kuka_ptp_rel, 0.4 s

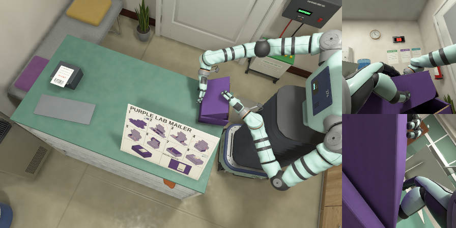R joints 58 18 -38 43 122 -76 -69, 574 -25 926, 15 31 -94, -11 95 30, 81, tips 13 -11 103, 17 89 104, 3 90 105. L joints 23 33 -52 116 -24 -35 114, 438 -15 1014, 41 -76 -50, -79 -2 -61, 36, tips 15 -17 104, 18 -63 105, 4 -68 105. Torso joints 334. Base. Camera 714 607 2101, -1 -39 -92, -98 -17 8

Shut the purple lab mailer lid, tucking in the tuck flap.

R: PTP_REL {A1 0.03, A2 0.03, A3 0.00, A4 0.05, A5 0.01, A6 -0.02, A7 0.07}
L: PTP_REL {A1 -11.82, A2 -9.71, A3 8.76, A4 -6.42, A5 -35.09, A6 18.49, A7 5.54}
L: GRIP(18.4)
L: SET_thumb({thumb_x 0.6, thumb_y -4.1, thumb_z -0.5})
L: SET_index({index_x -0.9, index_y 4.9, index_z -0.4})
L: SET_middle({middle_x 0.0, middle_y 3.6, middle_z 0.3})
